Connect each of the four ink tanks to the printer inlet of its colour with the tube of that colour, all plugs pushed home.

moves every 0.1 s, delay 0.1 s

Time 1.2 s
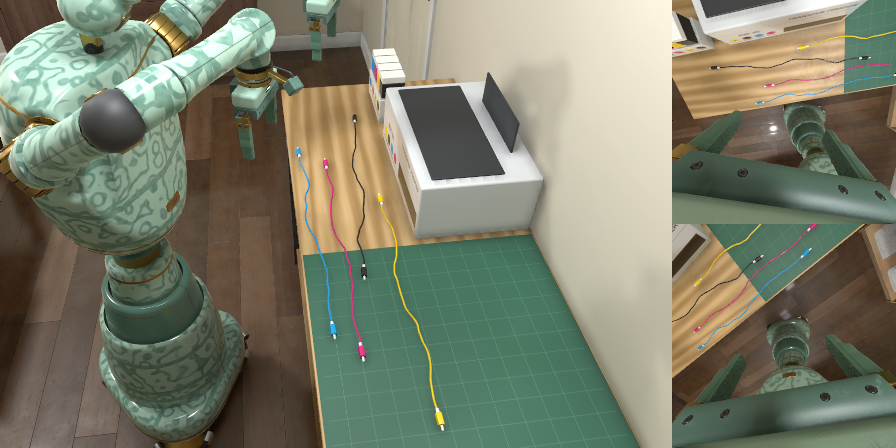C544 R463679491500600500473500404110e419629434 L492675575500600500472500404110e449640630

hold
R500502500 L500502500
R500508500e502509499 L500508500e499504500
R501515500e504517498 L500515500e499509500
R501522499e506523496 L501521500e499514500
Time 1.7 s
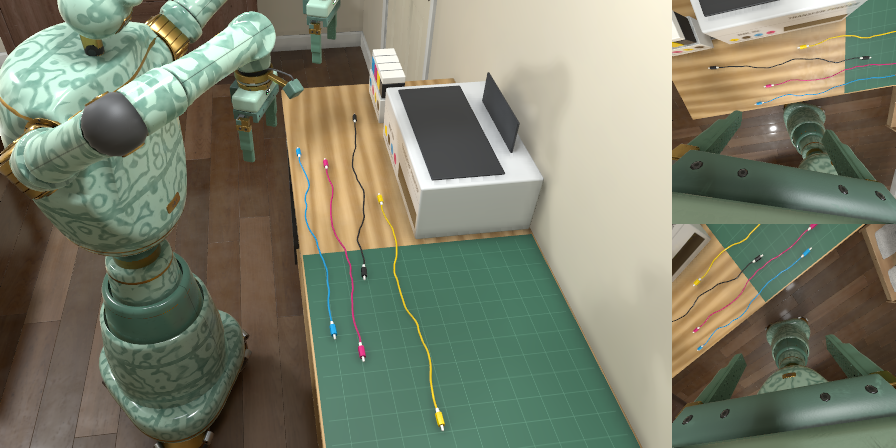C544 R463682491500600500473500404110e419630434 L492677575500600500472500404110e449640630

R501526499e507525495 L501526499e499515501
R499524500e506523496 L500524499e498513500
R499522500500500501500e506522497 L499522500e496509499
R499520500e506522497 L499520500e494506498
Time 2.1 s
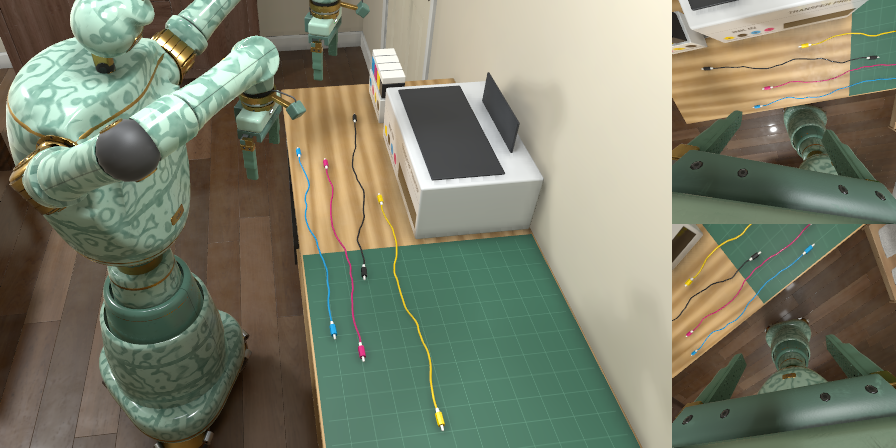C544 R464692491500600500473500404110e422640432 L493688575500600500472500404110e448646631

R500520500e505522496 L500520500e494506497
R500520500e505522496 L502522500500500501500e498510496
R499521500e506522496 L504526500500500502500e504517497
R499520500e506521496 L506526499501500502500e508520497
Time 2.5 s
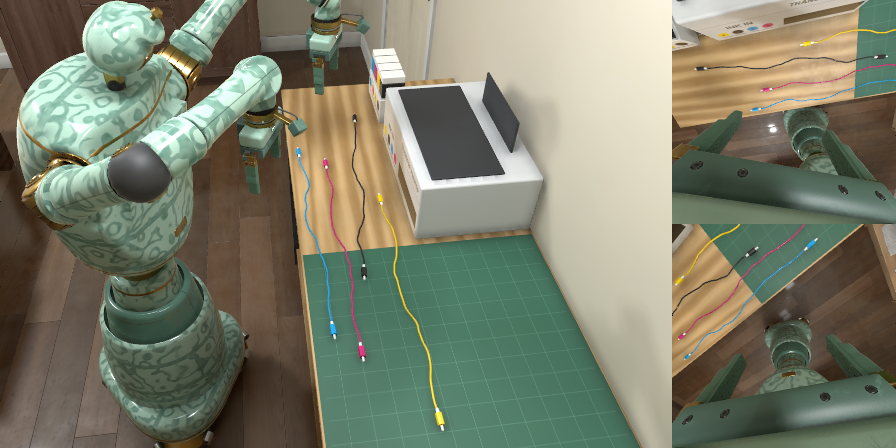C544 R464702491499600500473500404110e425650430 L494698575499600500472500404110e446650630

R499517500e505519496 L506525499501500502500e509521497
R499517500e505519496 L506525498501500502500e509521497
R498514501500500499500e505518497 L505521498e508520497
R498508501e503513498 L503513499500500501500e505515498
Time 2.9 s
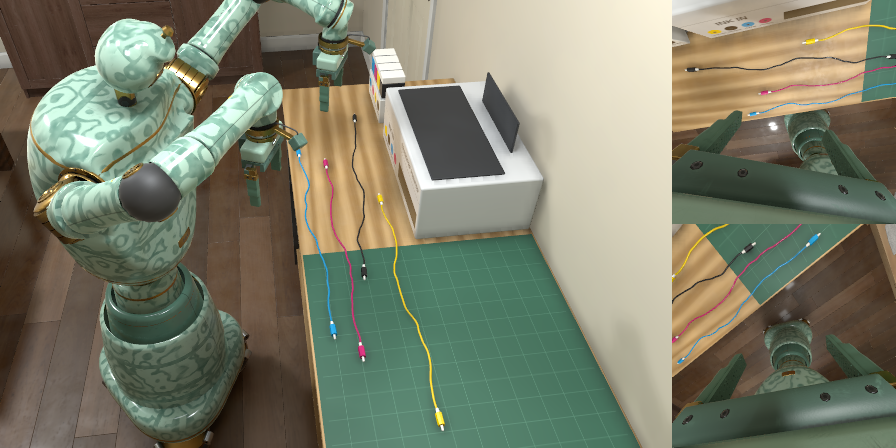C544 R463710491500600500473500404110e427659429 L496709575496600501472500404110e450659628

hold
hold
R498499500
hold
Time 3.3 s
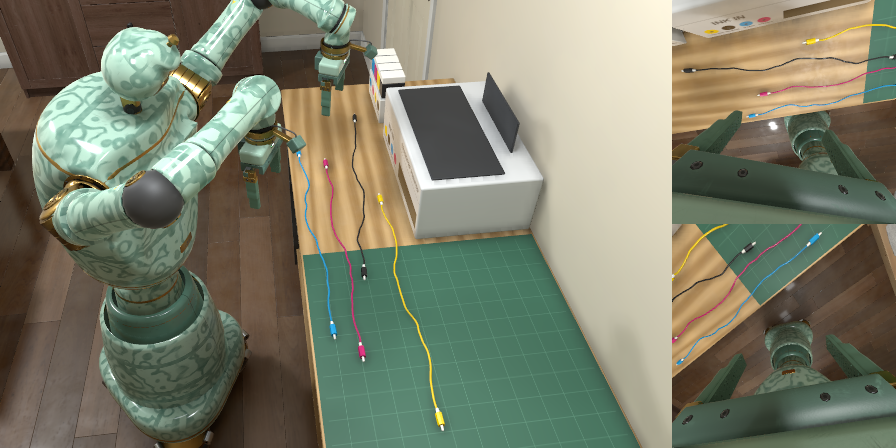C544 R463710491501600500473500404110e428662428 L497711574496600501472500404110e451663628

hold
B500502503
B499509513
B496518527
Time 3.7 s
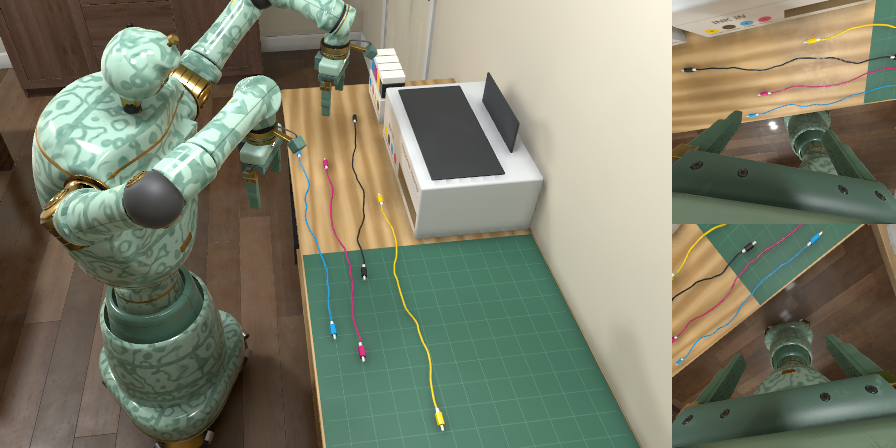C544 R463711492500600500473500404110e428662429 L497711575495600501473500404110e451663628

B494528542
B492536555
B491542563
B490545568
